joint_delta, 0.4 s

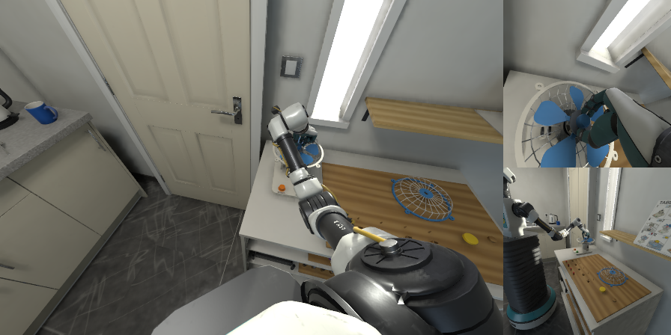R joints 33 23 80 -13 -96 59, 518 -494 183, 0 0 -100, 30 -96 0, 29, tips 15 24 125, 24 68 126, 6 69 125, -10 40 66, -22 39 59. Torso joints 385. Base. Head -26 47. Camera 71 -40 705, 60 -30 -74, -44 -90 0

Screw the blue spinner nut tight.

R499500502500498503477t501515497i499489499m500492499r500500500l500500500 B500500500
